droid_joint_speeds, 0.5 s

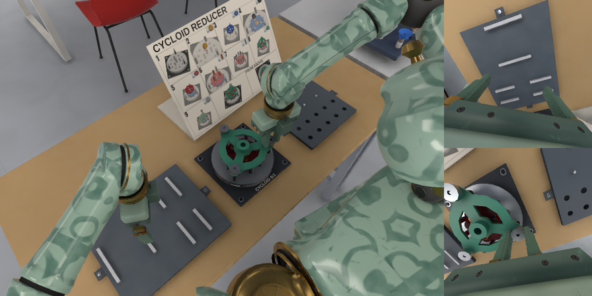R joints 127 11 -119 107 131 -72 104, 422 -20 91, 0 1 -100, 1 -100 -1, 25. L joints 111 80 -96 130 -123 113 85, 376 347 116, 1 0 -100, 96 -29 1, 110. Torso joints 271. Base. Camera 66 308 754, 50 -25 -83, -48 -88 -2

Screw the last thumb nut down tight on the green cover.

[0.35, -0.25, -0.39, 0.00, 0.30, 0.49, 1.68, 0.81, 0.00, 0.00, 0.00, 0.00, 0.00, 0.00, 0.00, 0.00, 0.000, 0.000, 0.000, 0.000]
